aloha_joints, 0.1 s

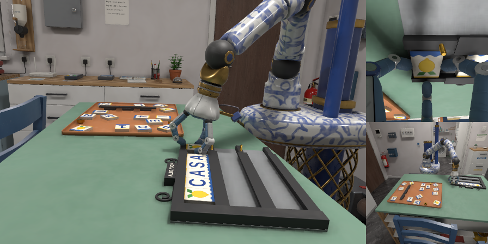R joints -70 49 -36 89 24 41 -23, 479 373 10, 24 -1 -97, 60 79 14, 45, tips 0 -34 134, 28 17 134, -22 13 131. Torso joints 544. Base. Camera 593 1081 259, -12 -96 -24, -99 12 4
[-1.229, 0.851, -0.631, 1.558, 0.426, 0.719, -0.396, 0.32, 0.000, -0.034, 0.134, 0.028, 0.017, 0.134, -0.022, 0.013, 0.131, 0.544, 0.000, 0.000, 0.000]

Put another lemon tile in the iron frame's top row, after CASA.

[-1.217, 0.827, -0.618, 1.575, 0.439, 0.708, -0.410, 0.33, 0.000, -0.035, 0.136, 0.029, 0.018, 0.136, -0.023, 0.014, 0.131, 0.544, 0.000, 0.000, 0.000]
